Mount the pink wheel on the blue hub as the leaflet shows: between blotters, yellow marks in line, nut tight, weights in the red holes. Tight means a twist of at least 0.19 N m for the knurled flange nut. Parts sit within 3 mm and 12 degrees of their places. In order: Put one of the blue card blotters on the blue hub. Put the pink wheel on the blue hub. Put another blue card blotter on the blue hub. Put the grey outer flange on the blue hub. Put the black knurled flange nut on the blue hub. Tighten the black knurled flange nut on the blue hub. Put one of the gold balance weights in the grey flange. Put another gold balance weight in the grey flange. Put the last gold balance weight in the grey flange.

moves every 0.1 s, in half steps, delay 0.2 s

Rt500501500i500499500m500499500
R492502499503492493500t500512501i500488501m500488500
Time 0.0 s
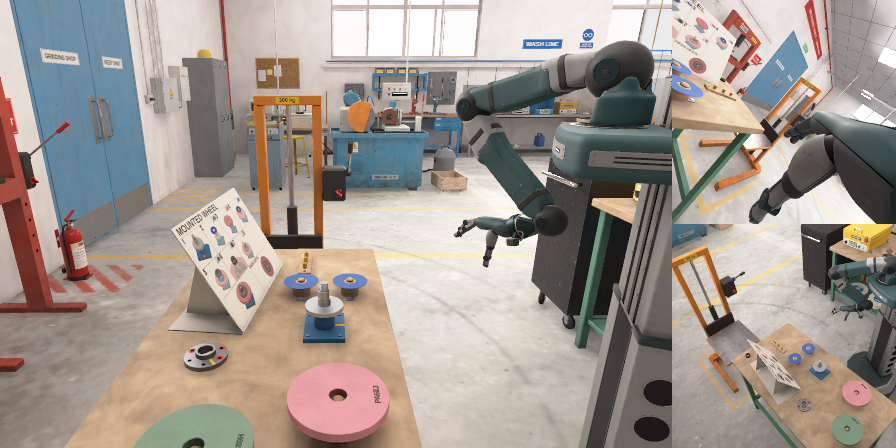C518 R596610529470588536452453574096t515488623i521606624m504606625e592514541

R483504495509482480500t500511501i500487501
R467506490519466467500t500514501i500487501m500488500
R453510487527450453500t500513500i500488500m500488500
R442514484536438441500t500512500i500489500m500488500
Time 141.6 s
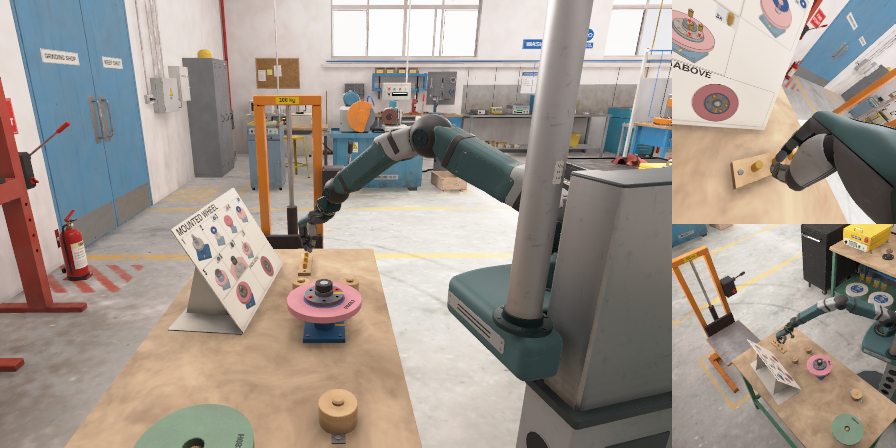C518 R477625567497600497435500576001t516535623i516558624m506543573e554528494

R500510500i500501500
R500508500
R500506500
hold
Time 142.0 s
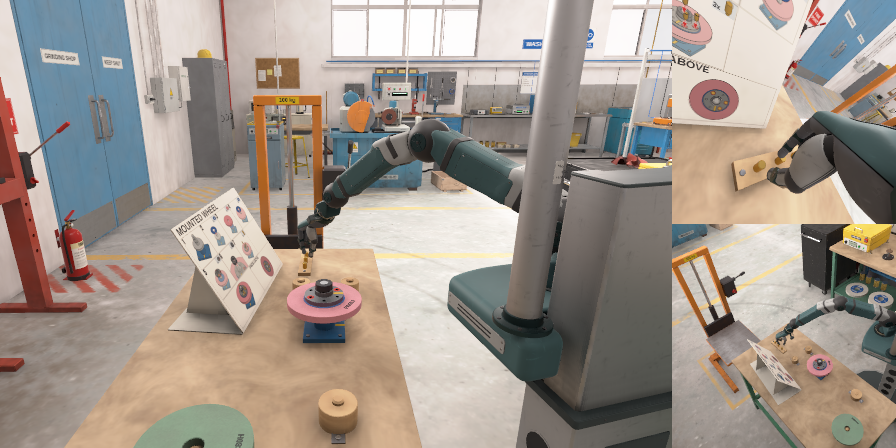C518 R477628567496600497435500576010t515529624i515564625m506543575e554531495

hold
hold
R494514493500498500500
R490528487
R492534488500498500500
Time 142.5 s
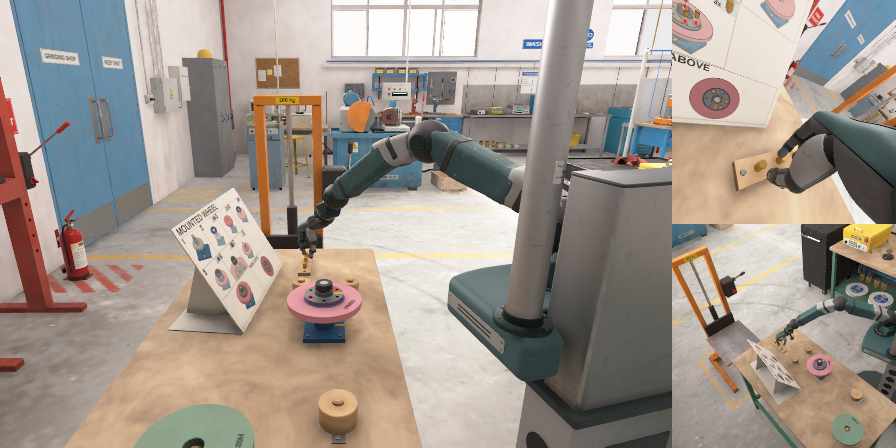C518 R477629567496600497435500576010t515529624i515564625m506543575e553531495

R494530493
R499522497
R498512499
R500506500
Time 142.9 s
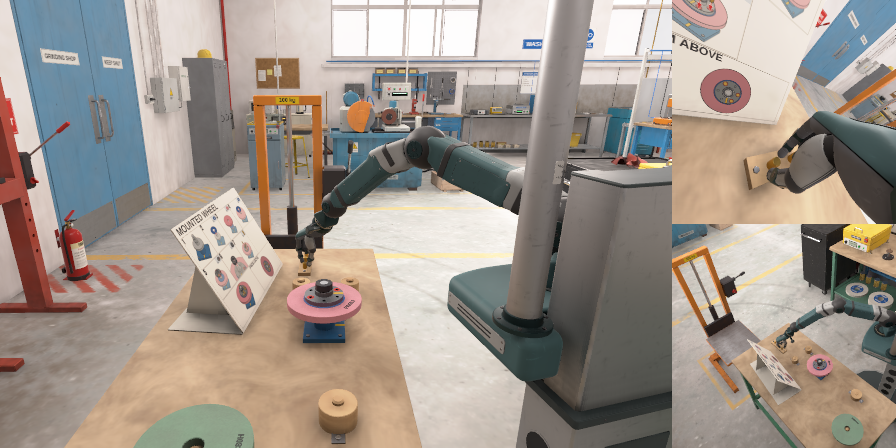C518 R475636565496600497434500575010t515529624i515564625m506543575e552535495

hold
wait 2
Rt500504500i500495500
hold
Rt500504500
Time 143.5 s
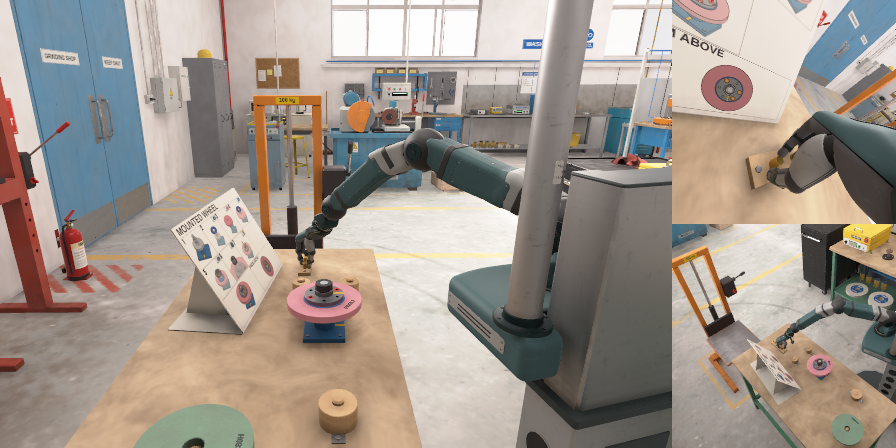C518 R475637565496600497434500575010t515529624i515564625m506543575e551536496

Rt500504500i501495500
Ri501495500
Rt500501499i500497499
Rt500507498i501492497m500500498
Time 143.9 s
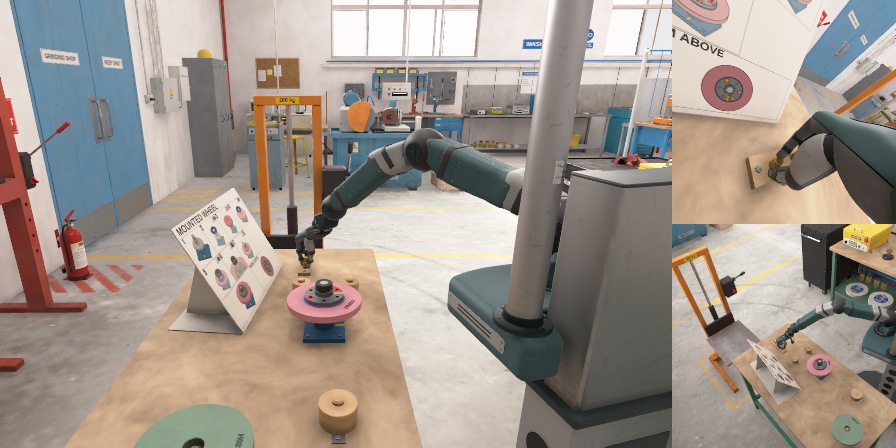C518 R475637565496600497434500575004t515533624i516560626m506543575e551536496

Rt501513496i502487495m500500497
R501488498t501515495i502486495m500500497
R501466498t502515495i503485495m500500497
R504448484500498500500m500500497
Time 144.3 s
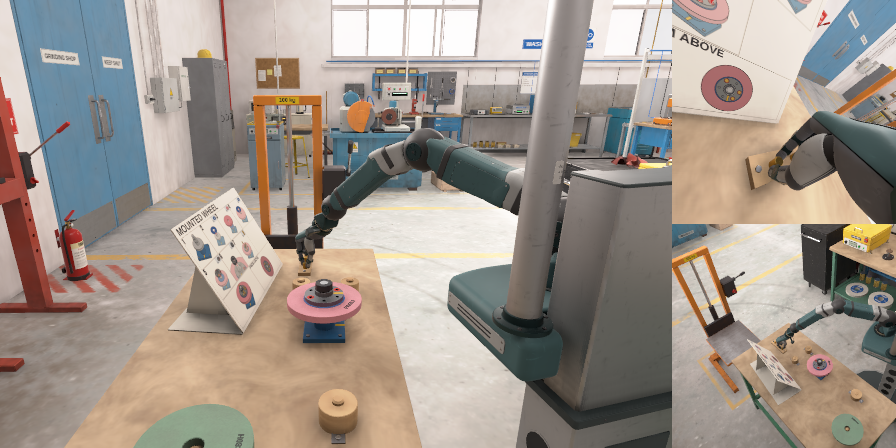C518 R475637565496600497434500575002t515534624i516558625m506544572e551536495

R514438458500496500500i503485494m500500497
R524444428498494499500m500500497
R531452402498492499500
R535462387498490499500m500500497
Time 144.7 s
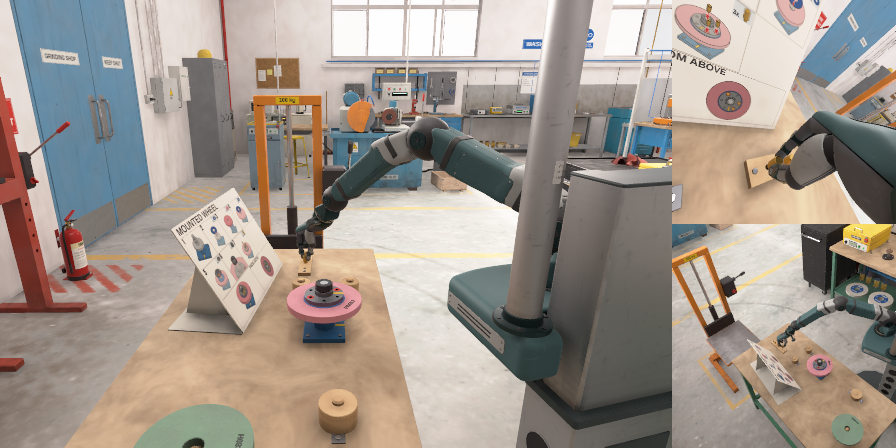C518 R476628561496600497433500575001t516535624i517558626m506544569e553527492

R535466382500488500500
R536466380498488499500m500500497
R536466380498488499500
R536466379499486497500
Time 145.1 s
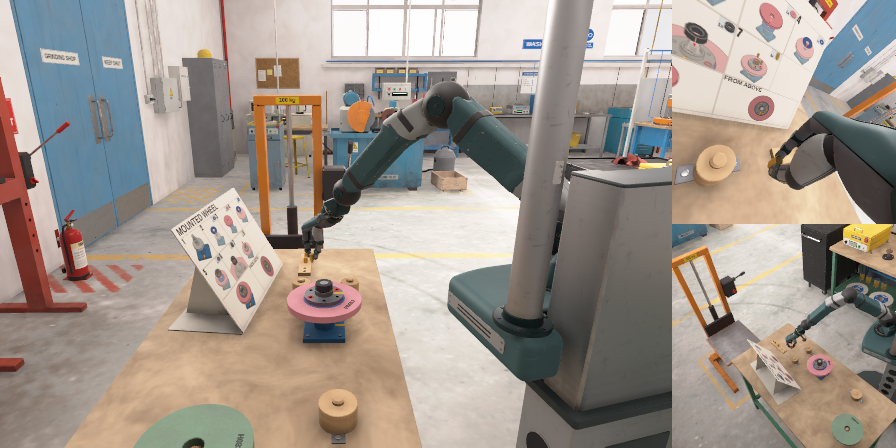C518 R484618537496600497428499569001t516534624i517557625m507544566e561505478

R536466379499484497500t502515495m500501498
R534464380498484499500
R534464380498484499500
R532468383498482499500
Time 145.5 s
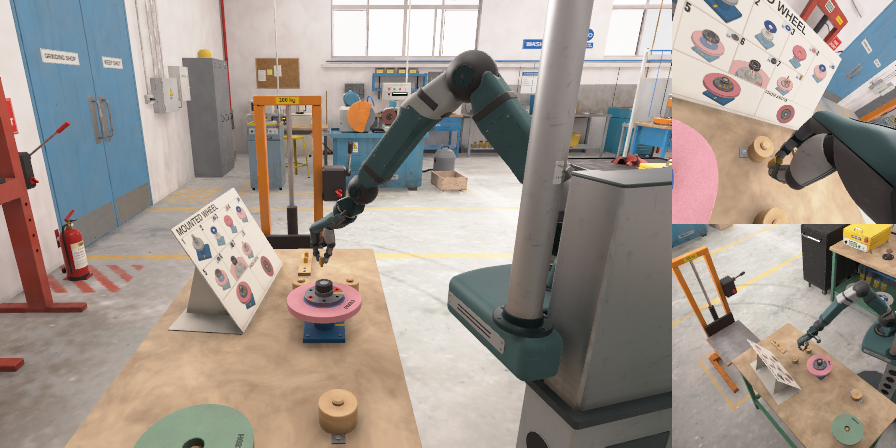C518 R491612516496600497422499563001t516535624i517557625m507544564e567496468

R529474391499482497500
R522488412498486499500
R515508439498490499500
R506522466
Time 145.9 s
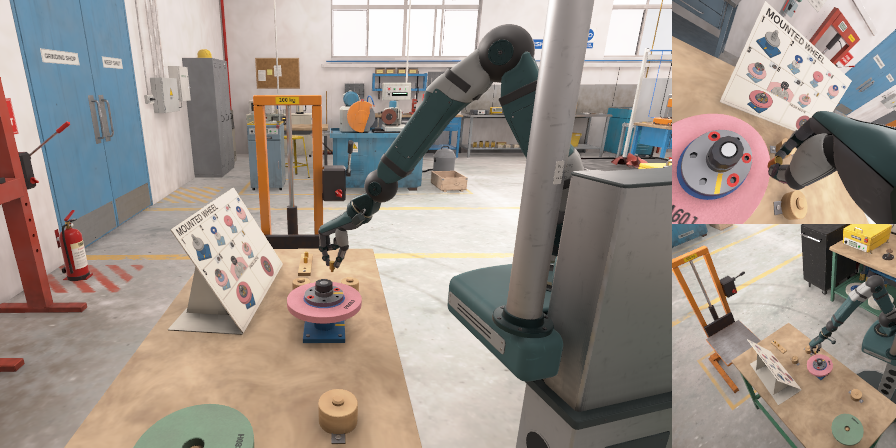C518 R499605493497600497415499553002t516534624i517557625m507545563e578487455

R501526483
R499520491498498499500
R500514496
R500508500
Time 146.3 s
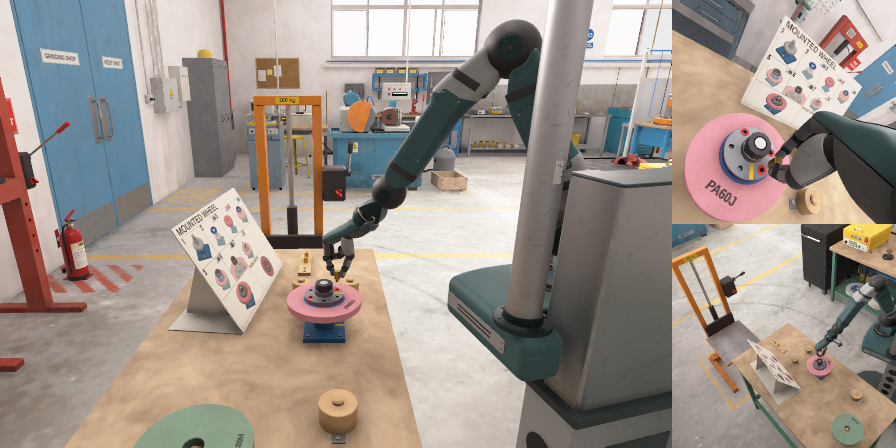C518 R501609484497600496413500549002t516534624i517557625m507545563e577487453

R500504500
R500502500
hold
hold
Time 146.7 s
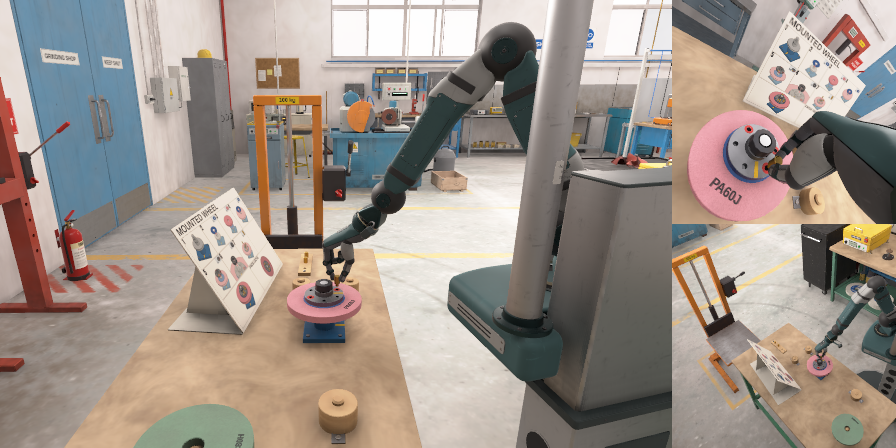C518 R501611484497600496412500548002t516534624i517557625m507545563e576487454

hold
R499506502500500500500t503515495
R499514502
R499516502
R499514502
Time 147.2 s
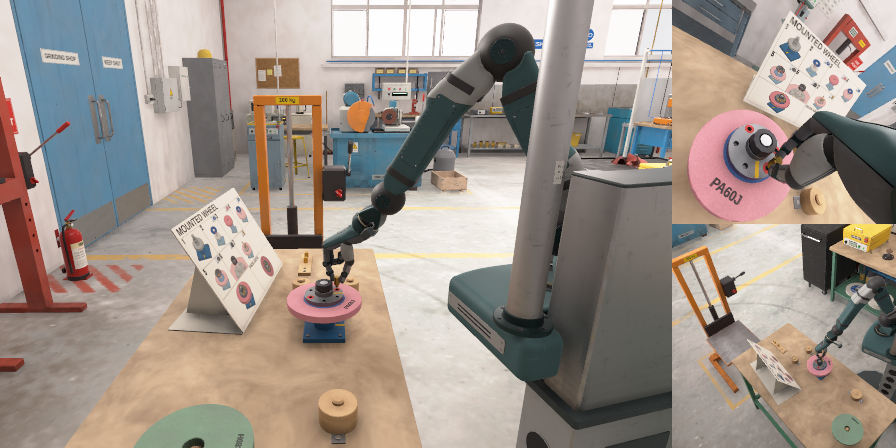C518 R501612484497600496412500548002t516534624i517557625m507545563e576487454

hold
hold
hold
R500504500t501508498i500493498
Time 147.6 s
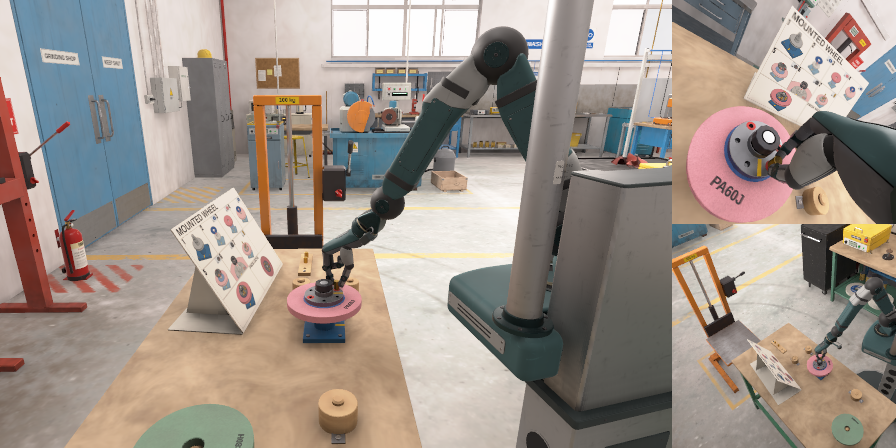C518 R500614485498600496412500548002t517534624i517557625m507545563e573489455

R500506500t499500500i500499500
R500506500t500498500i500502500
Rt500496500i500504500
R502494501t500496500
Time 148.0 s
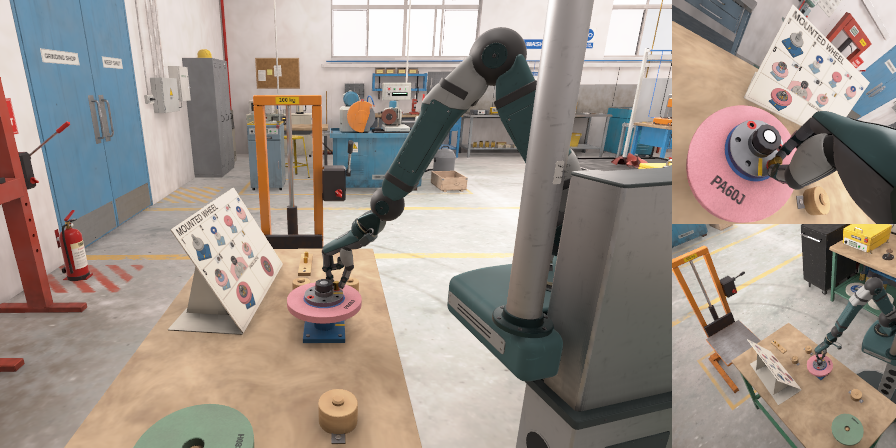C518 R500615484498600496412500548004t516533624i517559626m507545563e573489456

R500484500
R498466504t500499500i500503500m500499504
R496454514503500499500t499500500i499502500
R487468551507500499500t499500500i499502500m500499508
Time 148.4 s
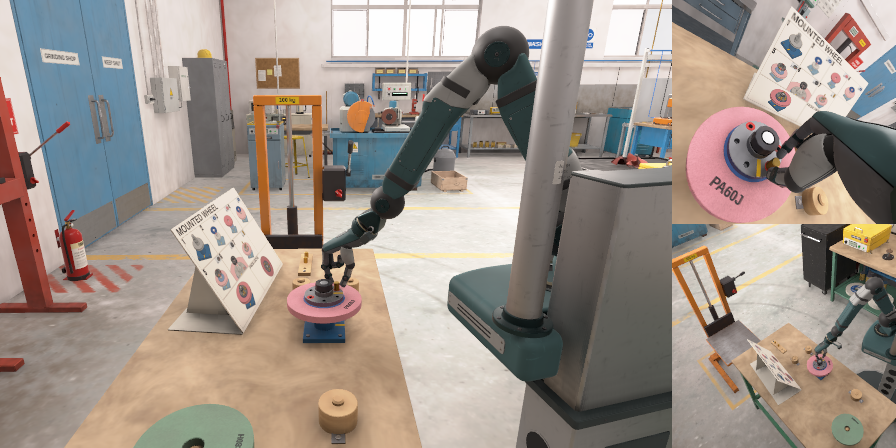C518 R500613485498600496412500548009t516529624i516562626m507545563e574488455

R476494588512498497500
R468516612518496494500
R466522620519494495500m500500502
R467522623519492495500m500500502
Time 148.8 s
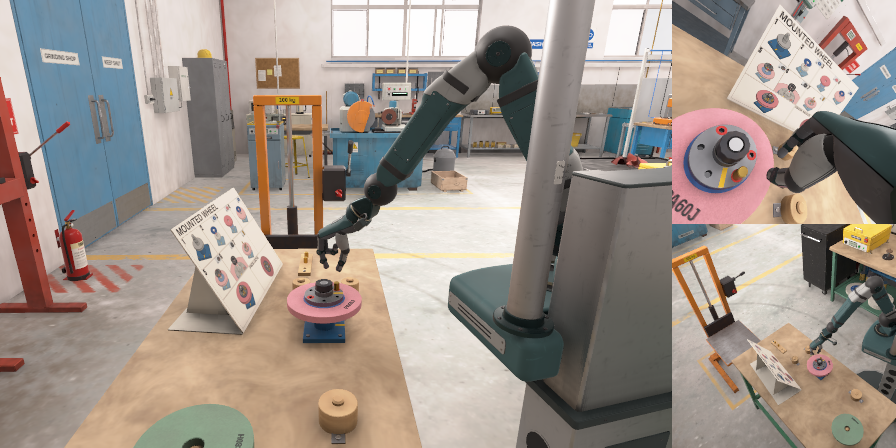C518 R496609500500600503412498547010t515529624i516565626m507543571e573490459

R468524626520492493500m500500502
R468524627520490493500m500500502
R468524627520490493500
R467524625520490493500
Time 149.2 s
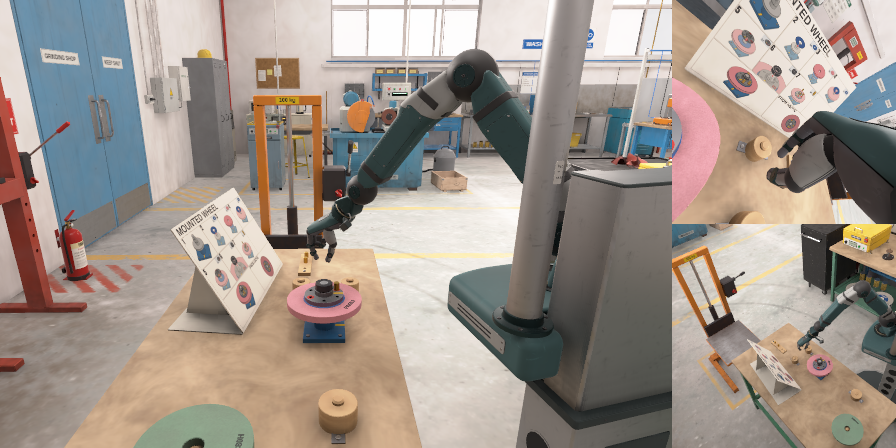C518 R489613522504599515409497542010t515529624i516565626m507543573e566497468

R467524625521488492500
R467524625521488492500
R467524623521488492500
R470522616521488492500
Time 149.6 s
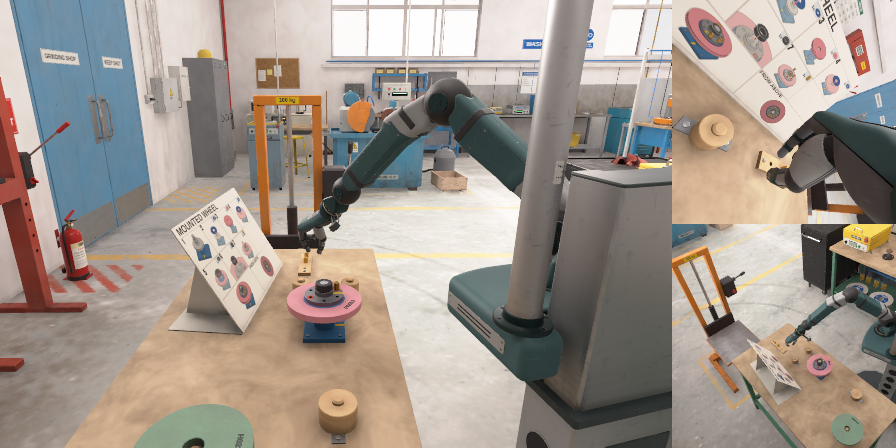C518 R481618552508595530406498533010t515529624i516565626m507543574e557513484

R474522602518488493500
R480526574513492495500
R486530548510494498500
R494528525
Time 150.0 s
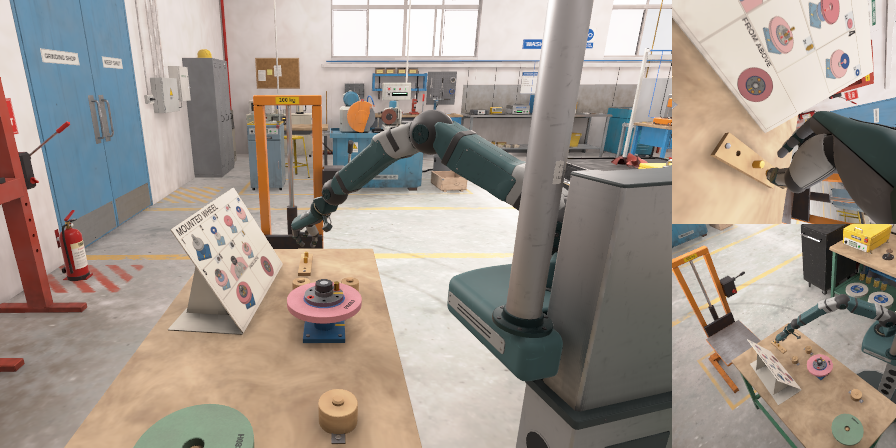C518 R476622571511591540404500526010t515529624i516565626m507543574e554526492

R498522510
R499516502
R500512500
R500508500
